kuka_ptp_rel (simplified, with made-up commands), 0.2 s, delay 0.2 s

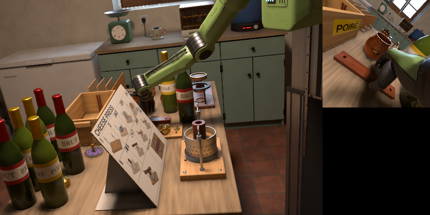R joints 7 40 50 -76 109, 294 -631 806, -5 -8 -100, -51 -85 10, 57, tips 15 11 124, 21 83 125, 4 83 125, -13 83 122. Torso joints 835. Base. Camera 870 707 1408, -41 -83 -37, -87 48 -12

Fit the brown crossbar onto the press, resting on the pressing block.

PTP_REL {A1 0.90, A2 -0.43, A3 -2.73, A4 2.38, A5 -0.18}
GRIP(46.9)
SET_thumb({thumb_x 0.0, thumb_y 2.0, thumb_z 0.0})
SET_index({index_x 0.0, index_y -3.1, index_z -0.5})
SET_middle({middle_x 0.0, middle_y -3.1, middle_z -0.5})
